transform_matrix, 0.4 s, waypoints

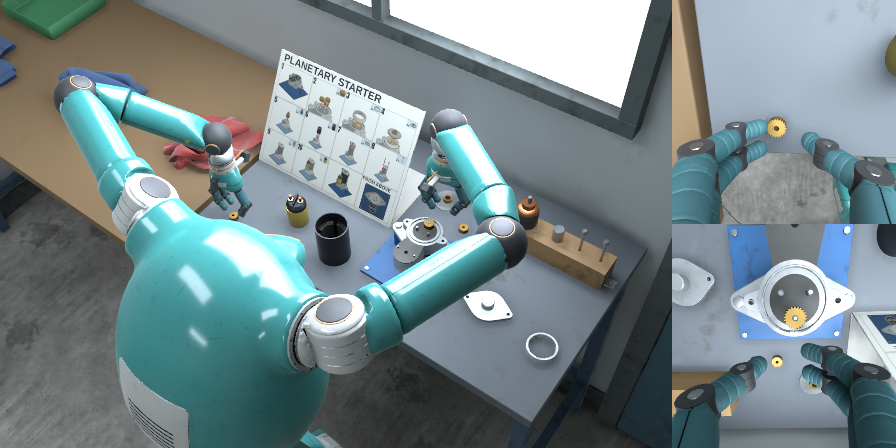R 532 -115 149, -1 0 -100, -5 100 0, 32, tips 0 -25 146, 12 24 147, -12 25 147. L 304 341 48, 0 1 -100, 0 -100 -1, 32, tips 0 25 146, 12 -24 146, -12 -24 146. Base. Camera -416 -704 1465, 45 44 -78, 63 -77 -8
right matrix: -0.999 -0.046 -0.014 0.532 -0.046 0.999 -0.001 -0.115 0.014 -0.001 -1.000 0.149; gripper: 0.032; thumb: 0.000 -0.025 0.146; index: 0.012 0.024 0.147; middle: -0.012 0.025 0.147
left matrix: 1.000 0.000 0.001 0.304 0.000 -1.000 0.012 0.341 0.001 -0.012 -1.000 0.048; gripper: 0.032; thumb: 0.000 0.025 0.146; index: 0.012 -0.024 0.146; middle: -0.012 -0.024 0.146
base: 0.000 0.000 0.000

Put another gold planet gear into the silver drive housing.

right matrix: -0.930 -0.368 -0.009 0.596 -0.368 0.930 -0.003 -0.130 0.009 0.001 -1.000 0.068; middle: -0.012 0.024 0.147
left matrix: 1.000 0.000 0.001 0.305 0.000 -1.000 0.012 0.341 0.001 -0.012 -1.000 0.048; thumb: 0.000 0.026 0.146; index: 0.012 -0.024 0.147; middle: -0.012 -0.024 0.147
